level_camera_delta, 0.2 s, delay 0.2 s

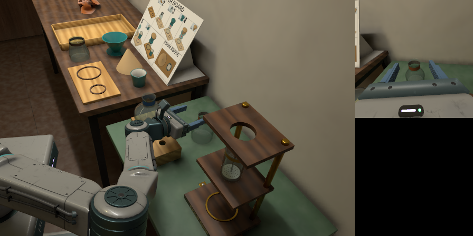R 82 636 728, 75 17 63, 65 -2 -76, 80. Base. Camera 1507, 3 67 74, 100 -5 0

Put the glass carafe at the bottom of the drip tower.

R510510509500500500500
